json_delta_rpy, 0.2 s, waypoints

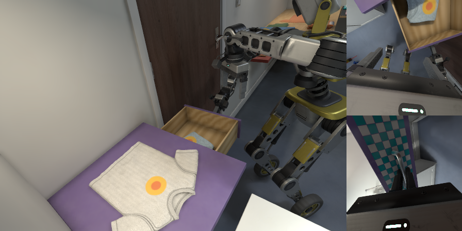R 385 -218 50, 72 50 -47, -39 -27 -88, 10. L 404 -10 332, 0 0 -100, 0 -100 0, 110. Base. Camera 792 572 719, -17 -80 -58, -94 31 -15

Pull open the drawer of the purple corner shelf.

{"right": {"position": {"x": -6.8, "y": -4.1, "z": 0.0}, "rotation": {"roll": 0.1, "pitch": 0.3, "yaw": -0.2}, "grip": 0.00}, "left": {"position": {"x": -0.3, "y": 0.1, "z": 0.6}, "rotation": {"roll": 0.0, "pitch": -0.1, "yaw": 0.0}}}
